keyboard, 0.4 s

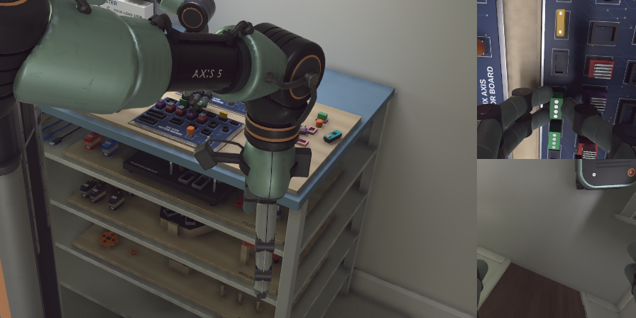R 59 515 600, 0 100 0, 0 0 100, 126, tips 0 -75 146, 12 74 147, -12 74 147. L -49 756 1374, 4 100 6, -49 7 -87, 6, tips 0 12 145, 12 -11 146, -12 -12 146. Base. Camera 1584, 4 55 83, 100 -6 0

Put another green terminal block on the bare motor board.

L> f6 x6
